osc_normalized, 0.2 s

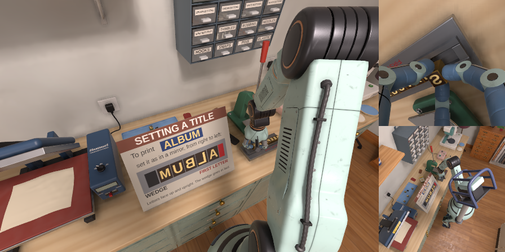R 341 -291 922, -1 -19 -98, 91 41 -9, 14, tips 0 -18 146, 8 5 143, -15 9 146. Base. Head -25 47. Camera 40 176 1570, 61 -29 -74, -42 -91 0

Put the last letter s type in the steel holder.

[-0.002, -0.001, 0.004, 0.007, 0.012, 0.068, 1.00, 0.000, 0.000, 0.000, 0.000, 0.000, 0.000, 0.000, 0.000, 0.000, 0.000, 0.000, 0.000, 0.000, 0.000]
